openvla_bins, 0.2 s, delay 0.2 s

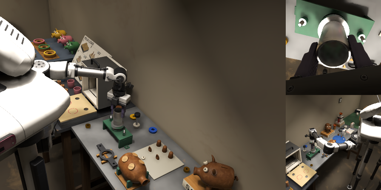R -129 95 1438, -9 84 53, 89 31 -35, 48. Base. Camera 1012, 8 -84 -53

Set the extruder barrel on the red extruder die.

128 132 131 128 128 128 89 128 128 128
